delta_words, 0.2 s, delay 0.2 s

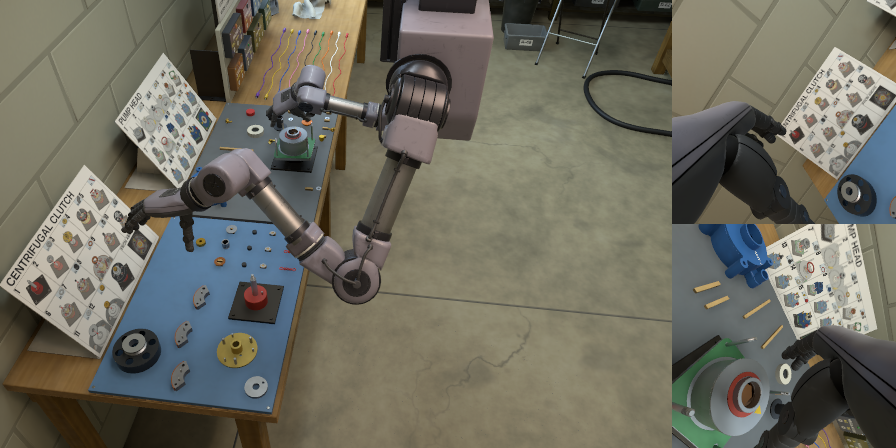R -151 1057 1553, 12 88 45, -99 12 4, 96, tips 15 -12 123, 26 106 124, 5 100 125, -11 40 66, -27 38 59. L -349 825 807, -29 94 -16, 91 21 -37, 96, tips 15 12 123, 26 -105 124, 5 -106 125, -16 -106 122, -40 -102 103. Base. Camera 1213, 0 70 71, 100 0 0

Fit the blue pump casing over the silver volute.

R left 6 down 1 near 5 tipnear 1 ccw 1 close 5t500505501i499495501m500496500r500500499l500500500 B500500500
